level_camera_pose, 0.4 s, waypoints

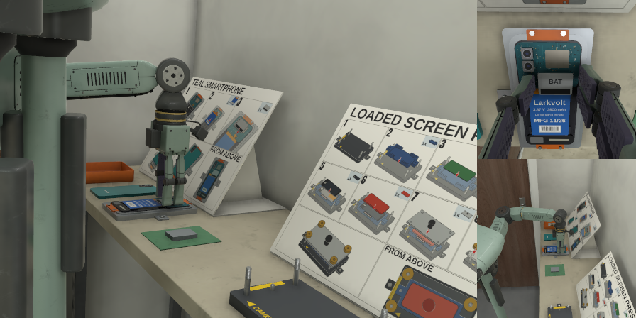R -128 293 1061, 0 100 0, 53 0 -85, 48. Base. Camera 333, 2 19 98, 100 -8 0
R468573515500600500553500415048 B500500500

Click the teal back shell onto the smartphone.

R468570516502600501553500415049
